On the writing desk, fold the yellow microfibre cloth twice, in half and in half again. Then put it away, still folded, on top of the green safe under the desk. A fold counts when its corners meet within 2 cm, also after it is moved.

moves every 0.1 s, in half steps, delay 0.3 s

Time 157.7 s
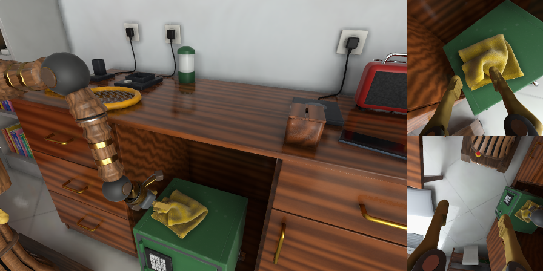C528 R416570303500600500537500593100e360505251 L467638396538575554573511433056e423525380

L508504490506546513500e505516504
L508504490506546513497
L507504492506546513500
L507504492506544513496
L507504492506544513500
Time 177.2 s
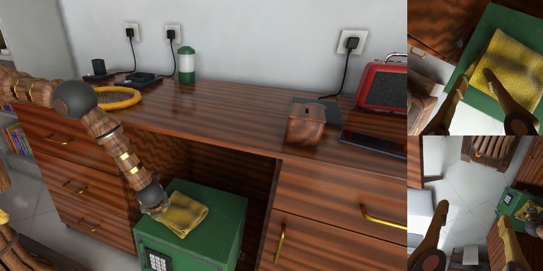C528 R416570303500600500537500593100e360505251 L463650397494584553596489527039e424539379

L497518501507500479500
L502508501506500483490
L506500502504502487500
L505498504
L503498503
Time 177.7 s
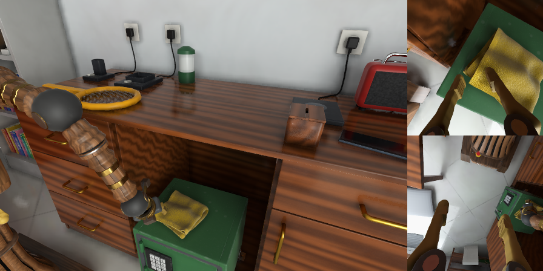C528 R416570303500600500537500593100e360505251 L462655397510581558592470526042e419542368

L501498503501500498500
hold
L496496501498500499496
hold
hold
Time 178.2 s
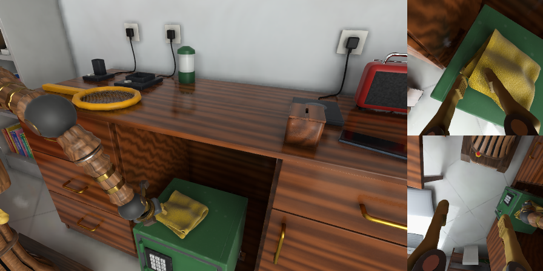C528 R416570303500600500537500593100e360505251 L463655397515579560590464525036e417544365

L497498501500500500500
hold
hold
hold
hold
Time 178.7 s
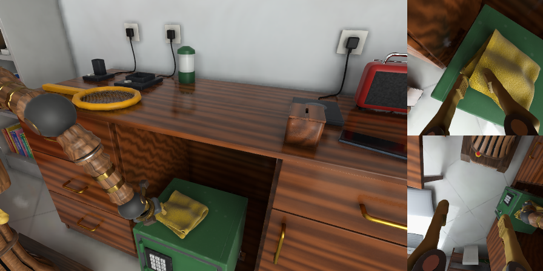C528 R416570303500600500537500593100e360505251 L463655397515579559590464526032e417543365

hold
L496498501
hold
L496498501
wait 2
L489494496501500498500
L482490492499498496508e500506500
L481488487496492488500
L485490487492486479509
L496492488490482472500
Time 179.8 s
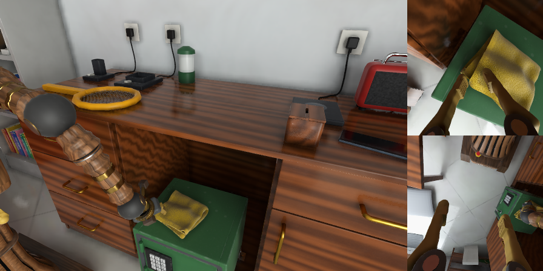C528 R416570303500600500537500593100e360505251 L462655397515579559590464526032e417543365

L501496490490478467500
L505498491488478467500
L504500493487478468500e488522486
L502498494491486476500e506512508
L499498497e522504530
